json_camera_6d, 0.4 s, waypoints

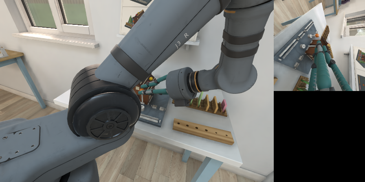R 30 -2 519, -69 12 72, -64 -57 -52, 20. Base. Camera 1248, 1 -83 -56
{"arm": {"position": [0.030, -0.002, 0.519], "rotation": [-0.344, 0.816, -0.464, -0.640, -0.566, -0.520], "gripper": 0.020}, "base": [0.000, 0.000, 0.000]}

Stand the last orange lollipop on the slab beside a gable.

{"arm": {"position": [0.032, 0.014, 0.540], "rotation": [-0.388, 0.787, -0.480, -0.623, -0.608, -0.493], "gripper": 0.017}, "base": [0.000, 0.000, 0.000]}
